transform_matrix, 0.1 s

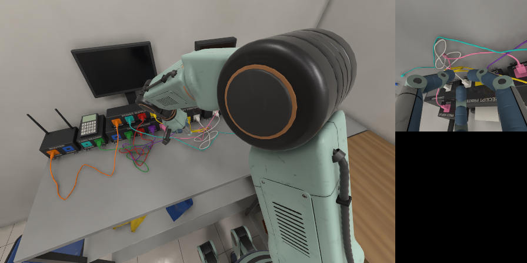R 504 74 129, 25 -39 -89, 92 39 8, 23, tips 0 -20 146, 17 10 147, -17 10 146. Base. Head -21 47. Camera 57 182 603, 64 -24 -73, -35 -94 0
matrix: -0.319 0.915 0.245 0.504 0.834 0.394 -0.385 0.074 -0.450 0.082 -0.890 0.129; gripper: 0.023; thumb: 0.000 -0.020 0.146; index: 0.017 0.010 0.147; middle: -0.017 0.010 0.146
base: 0.000 0.000 0.000
head: -0.360 0.820

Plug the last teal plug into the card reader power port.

matrix: -0.109 0.982 0.156 0.501 0.913 0.161 -0.374 0.014 -0.392 0.101 -0.914 0.127; gripper: 0.024; thumb: 0.000 -0.019 0.146; index: 0.017 0.010 0.146; middle: -0.017 0.010 0.147
